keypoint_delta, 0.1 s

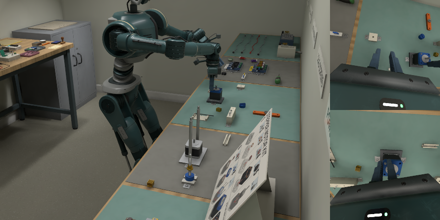R 242 634 1765, 0 100 -1, 6 1 100, 13. L 318 565 1972, 61 74 -28, -42 0 -91, 26. Base. Camera 714, 0 40 92, 100 0 0

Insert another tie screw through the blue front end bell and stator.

R500499500501500496501500505 L500500500 B500500500
